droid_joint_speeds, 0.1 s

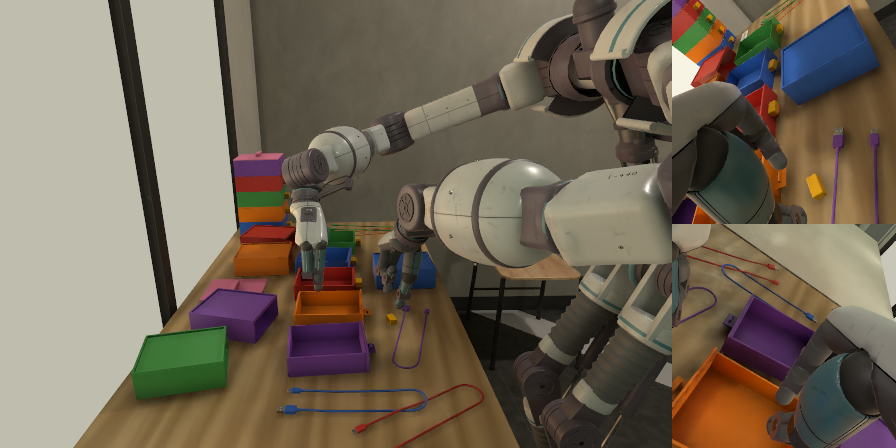R joints 87 28 -82 92 89 -56 -34, 663 82 98, -2 -1 -100, 0 100 -1, 2, tips 22 42 153, 24 75 155, 8 54 93. L joints 81 64 -90 129 59 -39 -4, 500 123 84, 13 0 -99, -31 95 -4, 25, tips 22 -26 153, 22 -90 155, 8 -54 93. Torso joints 499. Base. Camera 591 970 509, 3 -95 -31, -100 -2 -3

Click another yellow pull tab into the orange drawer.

[-0.12, -0.05, -0.01, -0.16, -0.03, 0.07, -0.15, 0.98, 0.000, 0.000, 0.000, 0.000, 0.000, 0.000, 0.000, 0.000, 0.000, -0.18, -0.19, 0.00, -0.11, -0.30, 0.02, 0.17, 0.79, 0.000, 0.000, 0.000, 0.000, 0.000, 0.000, 0.000, 0.000, 0.000, 0.000, 0.000, 0.000, 0.00]
